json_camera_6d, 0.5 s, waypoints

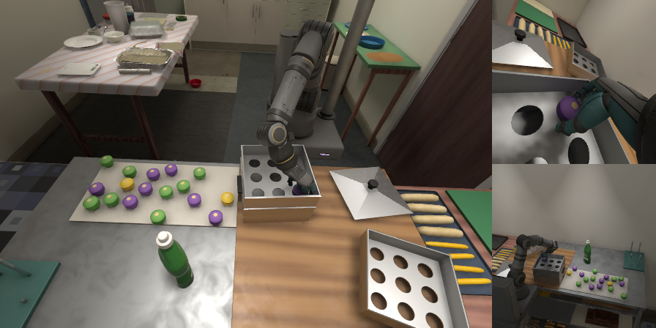R 167 80 697, 7 59 81, 73 52 -45, 37, tips 13 6 105, 13 74 105, 5 36 59. Base. Camera 1554, 4 -68 -73
{"arm": {"position": [0.167, 0.080, 0.697], "rotation": [0.680, -0.620, 0.390, 0.729, 0.520, -0.445], "gripper": 0.037, "thumb": [0.013, 0.006, 0.105], "index": [0.013, 0.074, 0.105], "middle": [0.005, 0.036, 0.059]}, "base": [0.000, 0.000, 0.000]}

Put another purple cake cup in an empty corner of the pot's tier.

{"arm": {"position": [0.159, 0.045, 0.660], "rotation": [0.684, -0.620, 0.383, 0.725, 0.525, -0.446], "gripper": 0.038, "thumb": [0.013, 0.005, 0.105], "index": [0.013, 0.074, 0.105], "middle": [0.005, 0.037, 0.062]}, "base": [0.000, 0.000, 0.000]}
